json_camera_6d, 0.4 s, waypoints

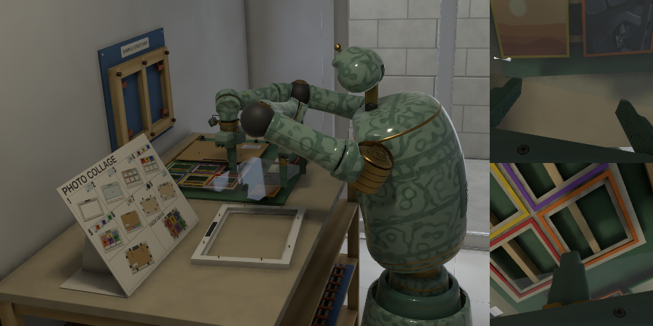R -40 3 2095, 7 94 33, 55 -32 77, 0. L 152 43 1974, 3 93 36, 54 -32 78, 110. Base. Camera 791, -6 -94 -35
{"right": {"position": [-0.040, 0.003, 2.095], "rotation": [-0.829, -0.129, 0.543, 0.554, -0.315, 0.771], "gripper": 0.000}, "left": {"position": [0.152, 0.043, 1.974], "rotation": [-0.839, -0.171, 0.516, 0.543, -0.317, 0.778], "gripper": 0.110}, "base": [0.000, 0.000, 0.000]}

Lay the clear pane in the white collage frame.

{"right": {"position": [-0.029, 0.013, 2.072], "rotation": [-0.883, -0.057, 0.465, 0.457, -0.329, 0.826], "gripper": 0.000}, "left": {"position": [0.162, 0.039, 1.981], "rotation": [-0.889, -0.171, 0.426, 0.459, -0.338, 0.822], "gripper": 0.110}, "base": [0.000, 0.000, 0.000]}
